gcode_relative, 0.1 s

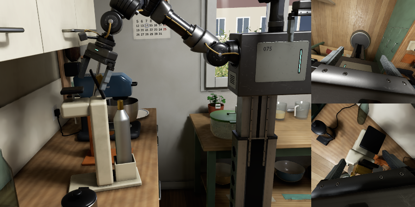R 337 -755 410, 9 -40 -91, -62 -74 26, 109. L 316 -3 527, 0 0 -100, 0 -100 0, 110. Camera 1255 -532 568, -96 0 -26, 1 100 -4

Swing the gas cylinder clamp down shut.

T1 G91 G1 X8.9 Y4.4 Z0.5
